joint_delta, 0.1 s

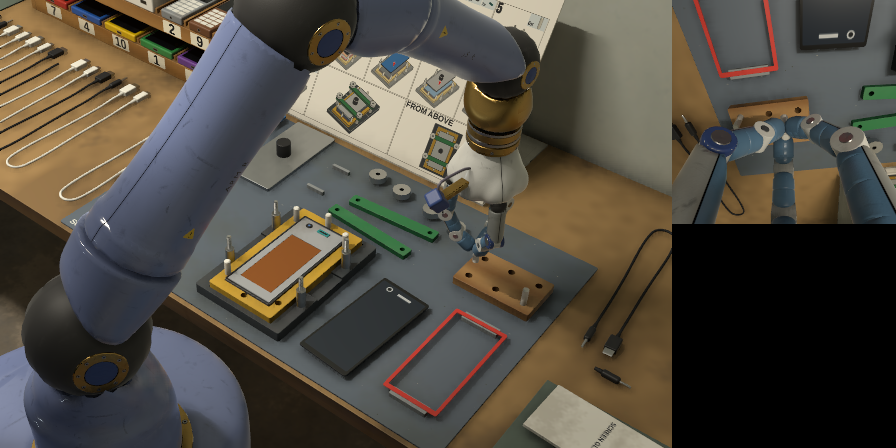R joints 28 31 17 96 -11 54 -60, 529 -129 94, 1 -1 -100, 60 80 0, 2, tips 0 -8 146, 8 4 146, -9 5 146. Torso joints 474. Base. Camera -268 -530 865, 60 47 -65, 63 -78 2

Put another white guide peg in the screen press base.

R486431515604510469521498t500511493i485492490m516492490 B500500500
